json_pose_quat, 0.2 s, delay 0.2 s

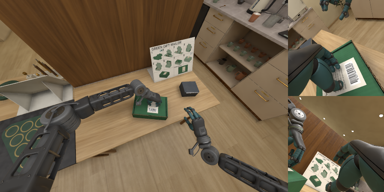R 423 -258 944, 85 23 -47, 46 12 88, 60, tips 15 9 125, 24 84 125, 6 84 126, -10 40 66. L 518 -68 876, 1 1 -100, -2 100 1, 30, tips 15 -25 124, 24 -70 126, 6 -70 125, -10 -40 66. Base. Head 0 60. Camera 227 0 1504, 50 0 -87, 0 -100 0
{"right": {"position": [0.423, -0.258, 0.944], "rotation": [0.313, 0.523, 0.681, 0.406], "gripper": 0.060, "thumb": [0.015, 0.009, 0.125], "index": [0.024, 0.084, 0.125], "middle": [0.006, 0.084, 0.126], "ring": [-0.010, 0.040, 0.066]}, "left": {"position": [0.518, -0.068, 0.876], "rotation": [0.004, -0.011, 1.000, 0.007], "gripper": 0.030, "thumb": [0.015, -0.025, 0.124], "index": [0.024, -0.070, 0.126], "middle": [0.006, -0.070, 0.125], "ring": [-0.010, -0.040, 0.066]}, "base": [0.000, 0.000, 0.000], "head": [0.000, 1.047]}

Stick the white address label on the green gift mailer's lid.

{"right": {"middle": [0.006, 0.084, 0.125], "ring": [-0.010, 0.041, 0.066]}, "left": {"position": [0.519, -0.068, 0.860], "rotation": [0.004, -0.011, 1.000, 0.011], "gripper": 0.031, "thumb": [0.015, -0.024, 0.124]}, "head": [-0.002, 1.047]}
